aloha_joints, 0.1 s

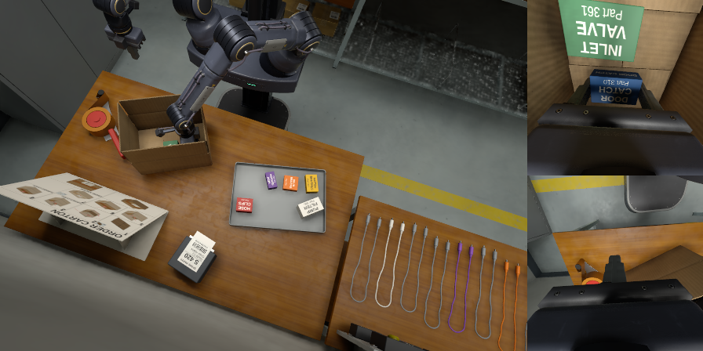R joints 14 -5 -8 126 -24 53 -9, 282 -351 1022, 1 0 -100, 0 100 0, 0. L joints -39 72 -11 77 -9 43 158, 472 -92 829, 0 0 -100, -89 -46 0, 79. Torso joints 564. Base. Camera 888 269 1937, -33 -4 -94, -30 95 6
[-0.675, 1.257, -0.194, 1.346, -0.155, 0.752, 2.766, 0.72, 0.250, -0.083, -0.145, 2.203, -0.423, 0.919, -0.159, 0.00, 0.564, 0.000, 0.000, 0.000]

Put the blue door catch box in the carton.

[-0.679, 1.260, -0.197, 1.350, -0.156, 0.741, 2.770, 0.83, 0.250, -0.083, -0.145, 2.203, -0.423, 0.919, -0.159, 0.00, 0.564, 0.000, 0.000, 0.000]
